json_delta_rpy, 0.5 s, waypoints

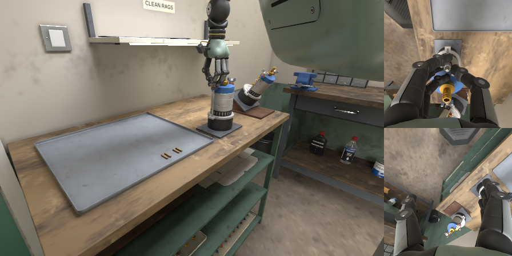R 449 -184 362, 0 0 -100, 0 100 0, 126, tips 0 -75 145, 23 74 147, 0 74 147, -23 74 147. L 577 123 213, -1 0 -100, 75 66 -1, 12, tips 0 14 144, 23 -1 144, 0 -16 147, -23 -1 144. Base. Camera -153 219 343, 92 -2 -40, -2 -100 2

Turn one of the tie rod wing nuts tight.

{"right": {"position": {"x": -0.3, "y": -0.4, "z": 0.0}}, "left": {"position": {"x": 1.6, "y": 0.9, "z": 0.7}, "rotation": {"roll": -0.1, "pitch": 0.2, "yaw": -17.1}, "grip": 0.00, "thumb": {"thumb_x": 0.0, "thumb_y": -10.6, "thumb_z": -4.1}, "index": {"index_x": 0.0, "index_y": 0.6, "index_z": 0.0}, "middle": {"middle_x": 0.0, "middle_y": 12.0, "middle_z": -3.6}, "ring": {"ring_x": 0.0, "ring_y": 0.6, "ring_z": 0.0}}, "base": {"forward": 0.1, "left": -0.2, "turn_left": 0.0}}
